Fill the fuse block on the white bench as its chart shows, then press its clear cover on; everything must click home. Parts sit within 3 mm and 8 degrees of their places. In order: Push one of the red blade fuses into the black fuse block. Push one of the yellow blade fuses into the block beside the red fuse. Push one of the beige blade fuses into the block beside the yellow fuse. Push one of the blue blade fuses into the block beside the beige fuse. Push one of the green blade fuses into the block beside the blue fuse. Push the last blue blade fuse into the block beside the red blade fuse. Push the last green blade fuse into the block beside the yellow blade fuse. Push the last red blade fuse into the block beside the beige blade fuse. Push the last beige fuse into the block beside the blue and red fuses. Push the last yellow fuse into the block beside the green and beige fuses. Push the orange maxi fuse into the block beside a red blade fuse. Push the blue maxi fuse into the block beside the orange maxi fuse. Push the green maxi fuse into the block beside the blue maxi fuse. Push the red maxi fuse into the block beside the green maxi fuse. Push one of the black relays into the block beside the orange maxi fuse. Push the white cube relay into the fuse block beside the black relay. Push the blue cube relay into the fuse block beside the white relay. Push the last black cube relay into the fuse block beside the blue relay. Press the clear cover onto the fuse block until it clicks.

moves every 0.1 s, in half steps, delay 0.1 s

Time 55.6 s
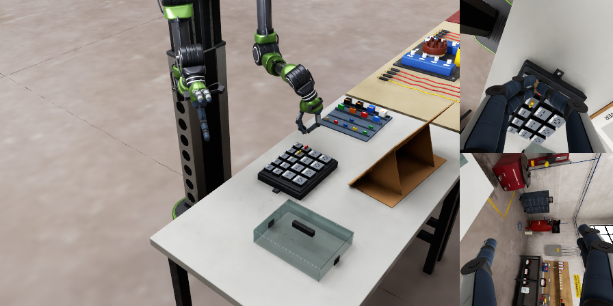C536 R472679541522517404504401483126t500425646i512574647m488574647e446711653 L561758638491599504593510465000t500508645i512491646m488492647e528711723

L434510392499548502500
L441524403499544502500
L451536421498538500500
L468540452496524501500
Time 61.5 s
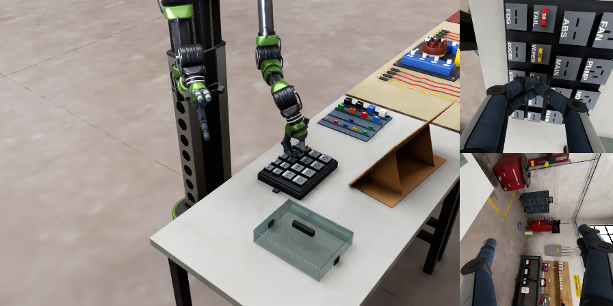C536 R472679541523517404504401483126t500425646i512574647m488574647e446711653 L547767615492599507574511434000t500506644i512495644m488495644e528707709

Li500502499
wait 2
L500500502
L500502502500498500500
L499506504
L499510504
L499514504
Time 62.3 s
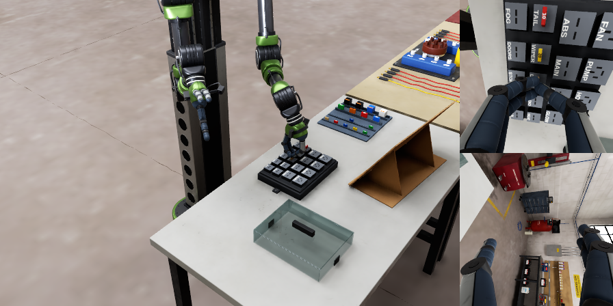C536 R472679541523517404504401483126t500425646i512574647m488574647e446711653 L547768615492599507575511434000t500506644i512496644m488496644e528707709

L499516506
L499516506t500498500
L499514506500500500500t500497500i500504498
Li500506497
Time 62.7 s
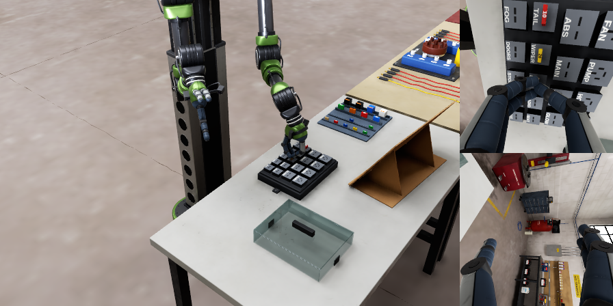C536 R472679541523517404504401483126t500425646i512574647m488574647e446711653 L547769615492599507575510434000t500505643i512495644m488495644e528707709

Li500508496
hold
Li500507497m500502499
L499508506500500500500t500499500i500502499m500501500
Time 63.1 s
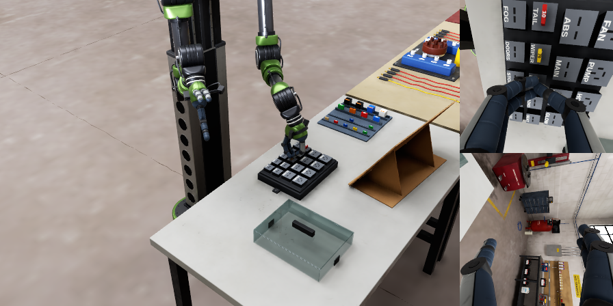C536 R472679541523517404504401483126t500425646i512574647m488574647e446711653 L548769615492600507575510434000t500504643i512495644m488495644e528707709

L499504504t500501500i500499500m500499500
L499500504t500502500i500498500m500498500
L501490504500498500500t500504500i500496500m500496500
L509466510500494500500t500505500i500495500m500495500
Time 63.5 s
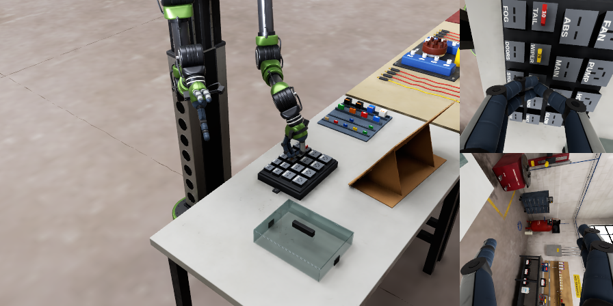C536 R472679541523517404504401483126t500425646i512574647m488574647e446711653 L548769615492600507575510435000t500505643i512493644m488493644e528707709

L519444522500486500500t500512501i500492501m500492501
L542444548500474500500t500511502i500492502m500492502
L561460570500464500500
L575480585500456500500i500496501m500496501
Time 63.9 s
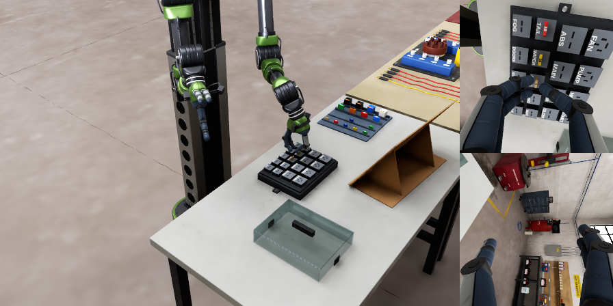C536 R472679541523517404504401483126t500425646i512574647m488574647e446711653 L551762618492600506579510440011t500515644i512486645m488486645e529708711

L580490590500454500500i500498501m500498501
L581496592502454500500
L581498592502454500500
L581500592502454500500
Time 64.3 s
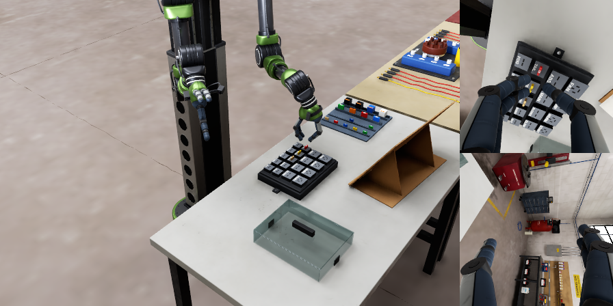C536 R472679541523517404504401483126t500425646i512574647m488574647e446711653 L566759635490599503594510466019t500518645i512482646m488482647e529710722

L581500592500452500500
L583500592502452500500t500501500
L582500590501452498500
L580500590502454500500
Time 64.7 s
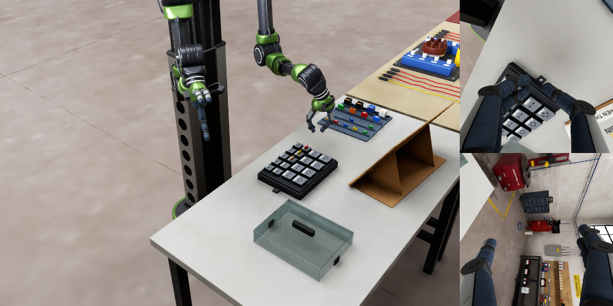C536 R472679541523517404504401483126t500425646i512574647m488574647e446711653 L580759650489599500599511494019t500519645i512482647m488482647e529711728

L580500590500454498500
L580498590500454500500
L581500592502452500500
L581500592502454500500
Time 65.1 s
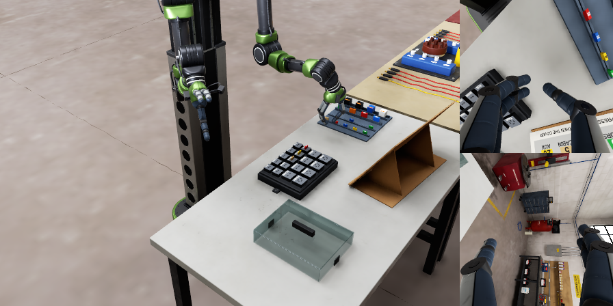C536 R472679541523517404504401483126t500425646i512574647m488574647e446711653 L594759665490599497597511522020t500519645i512482647m488482647e529711731

L581500592501454498500
L580500590501454498500
L580502590502452500500
L580508588502452500500
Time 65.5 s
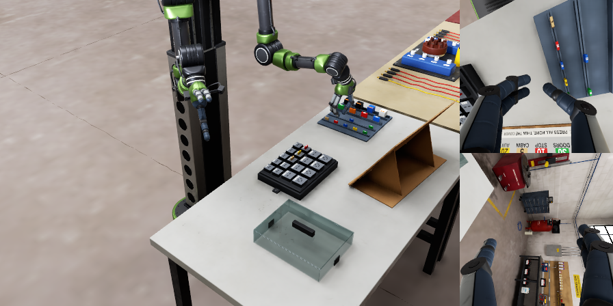C536 R472679541523517404504401483126t500425646i512574647m488574647e446711653 L608759681491599495587511548020t500519645i512482647m488482647e532711731

L577516587502454500500
L565536575502458500500
L550552558500462498500
L528554534500474498500
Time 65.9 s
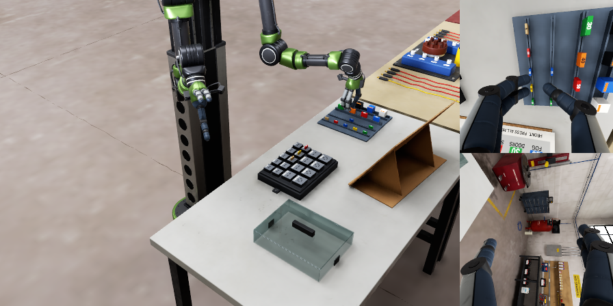C536 R472679541523517404504401483126t500425646i512574647m488574647e446711653 L621763695492599493571511570020t500519645i512482647m488482647e538710729

L512540518
L501524506
L499514502
hold
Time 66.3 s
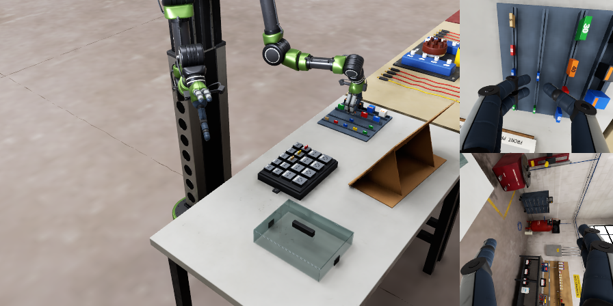C536 R472679541523517404504401483126t500425646i512574647m488574647e446711653 L623770698493599492565511575019t500519645i512482647m488482647e539710729

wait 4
L498498500
hold
hold
L498520500500500502500t500499500i500501500m500502500
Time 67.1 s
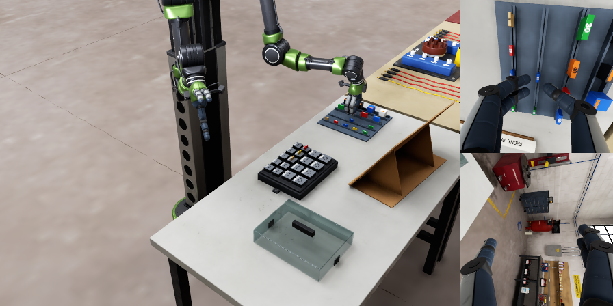C536 R472679541523517404504401483126t500425646i512574647m488574647e446711653 L623771698494599492565510575019t500519645i512482647m488482647e539710729

L498540500t500495499i500504499m500505499
L498550500t500499500i500501500m500502500
L498542500t500495498i500505498m500505498
L498528500t500501500i500499500m500499500
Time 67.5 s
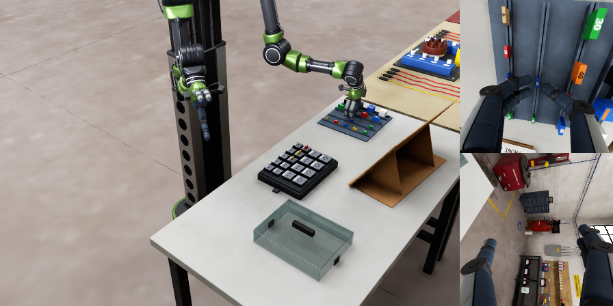C536 R472679541523517404504401483126t500425646i512574647m488574647e446711653 L623778698492599492565511575014t500516645i512485646m488486646e540710729

L498516500t500501501
Li500498501
hold
hold
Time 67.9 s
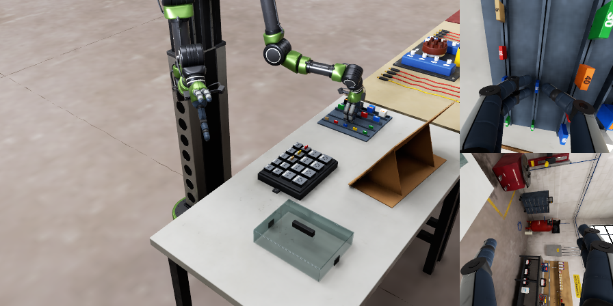C536 R472679541523517404504401483126t500425646i512574647m488574647e446711653 L623780698493599492565511575016t500517645i512484646m488485646e540710729

L500500502
L503500503500500498500
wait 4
Lt500495500i500504500m500504500
hold
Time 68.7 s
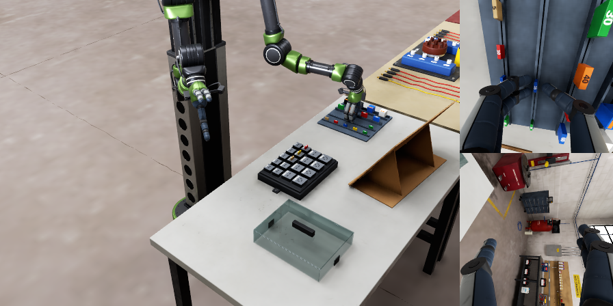C536 R472679541523517404504401483126t500425646i512574647m488574647e446711653 L624780698493599492565510575016t500517646i512484646m488485646e540710729

Lt500495500i500505500m500504500
Lt500495500i500505500m500504500
Lt500495500i500505500m500504500
Lt500495500i500505500m500504500
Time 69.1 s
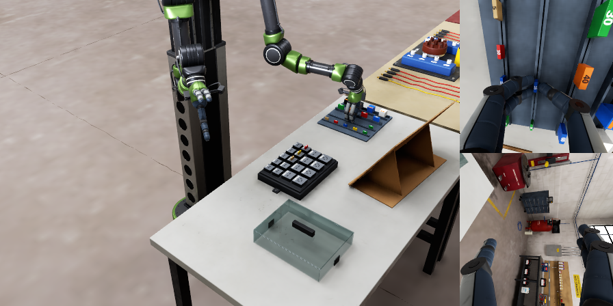C536 R472679541523517404504401483126t500425646i512574647m488574647e446711653 L624780698493599492565510575004t500511646i512490647m488490646e540710729

Lt500499500i500501500m500500501
Lt500495497i500504498m500503498
Lt500490495i500507496m500507496
Lt500487493i500510495m500510495
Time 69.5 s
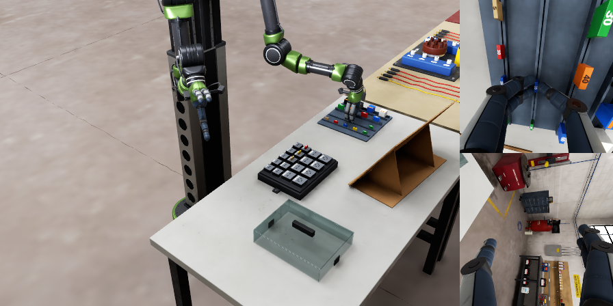C536 R472679541523517404504401483126t500425646i512574647m488574647e446711653 L623780698493599492565510575001t500509645i512491647m488490647e540710729

L498480500500502500500t500488494
L498446500500508500500
L492414494500518500500t500489495
L481396480500530500500
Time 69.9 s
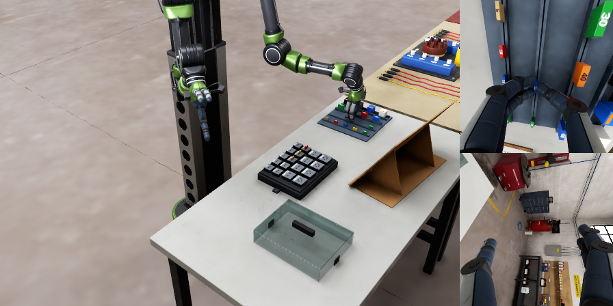C536 R472679541523517404504401483126t500425646i512574647m488574647e446711653 L624775698493599492567510574000t500508645i512491646m488491646e539710729

L460404460500538500500
L438424436500544500500
L422454419500544500500
L413476409500544502500
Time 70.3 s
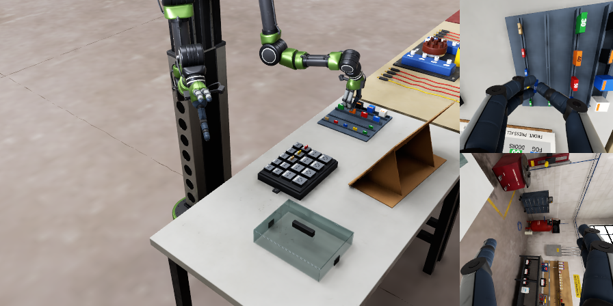C536 R472679541522517404504401483126t500425646i512574647m488574647e446711653 L616760690492600494582510557000t500508645i512491646m488491646e533711731

L411490406500544502500
L410496404500544502500
L410500404498544500500
L410500404498542500500
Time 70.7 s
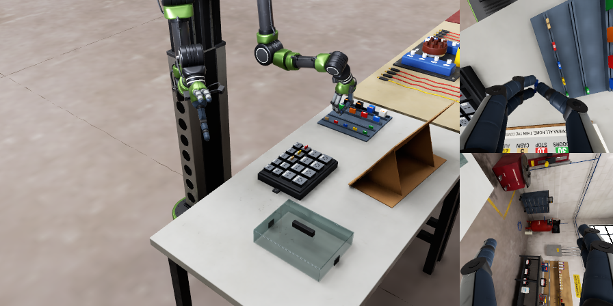C536 R472679541522517404504401483126t500425646i512574647m488574647e446711653 L603758676491600497592510537000t500508645i512491646m488491646e531711731

L411500406498542500500
L411500406499542502500
L411500406499544502500
L410500404499544502500
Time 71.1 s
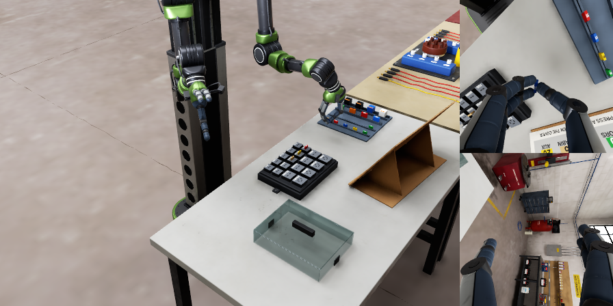C536 R472679541522517404504401483126t500425646i512574647m488574647e446711653 L586758657490600500599510509000t500508645i512491646m488491646e529711728

L410500404498544500500
L410498404498544500500
L410498404498542500500
L411498406499542502500
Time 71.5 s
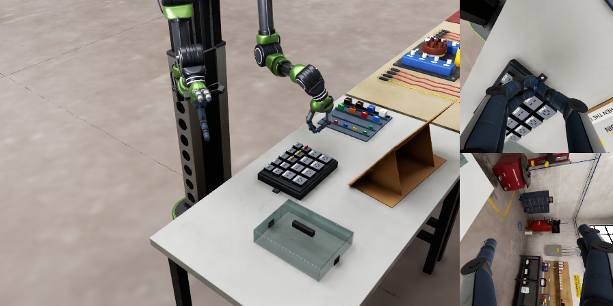C536 R472679541522517404504401483126t500425646i512574647m488574647e446711653 L571758640491600503598510483000t500508645i512491646m488491646e530710722

L411498406499542502500
L411498406499544502500
L411502406498544500500
L411506406498544500500
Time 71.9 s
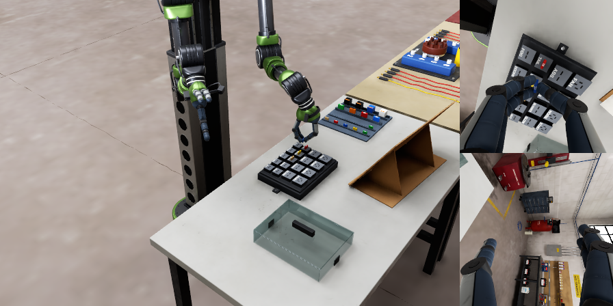C536 R472679541522517404504401483126t500425646i512574647m488574647e446711653 L555758623491599505590510458000t500508645i512491646m488491646e529708711

L416516413498540500500
L428530426498538500500
L449540448499528502500
L471538474
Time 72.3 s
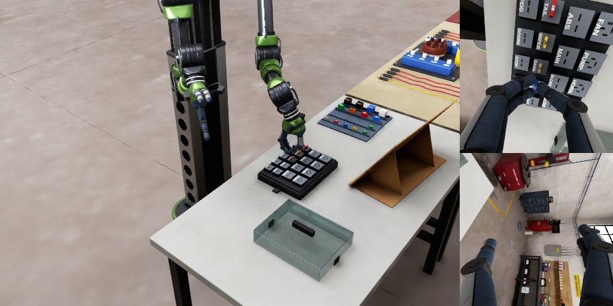C536 R472679541522517404504401483126t500425646i512574647m488574647e446711653 L542762608493599507578510438000t500508645i512491646m488491646e527705701

L492528492498506500500
L499518502
hold
hold
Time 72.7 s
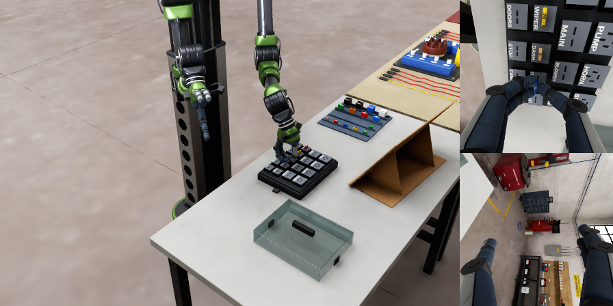C536 R472679541523517404504401483126t500425646i512574647m488574647e446711653 L539767606493599507575510434000t500508645i512491646m488491646e526704700

L500500502
hold
hold
Lt500490496m500510496
hold
